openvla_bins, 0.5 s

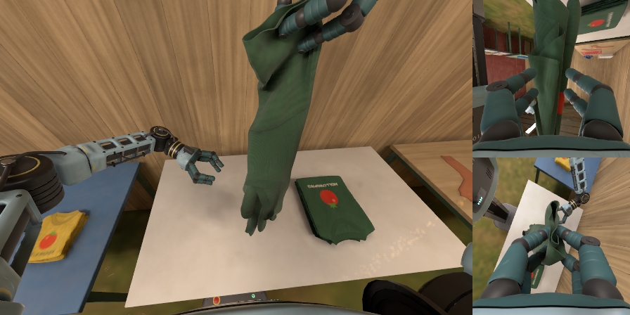R 72 -150 184, -50 54 68, -42 -83 36, 0, tips 19 -1 131, 19 11 132, -19 8 132, -19 -8 132. L -75 54 542, 85 53 2, 41 -68 61, 42, tips 19 28 131, 19 -29 131, -19 -29 131, -19 29 131. Base. Head -5 48. Camera 838, 0 -67 -74

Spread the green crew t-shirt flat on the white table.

129 128 128 128 128 128 1 128 128 128 128 128 128 128 128 128 128 128 128 166 129 133 126 164 164 48 128 122 127 128 134 127 128 135 127 128 122 127 128 128 128 128 128
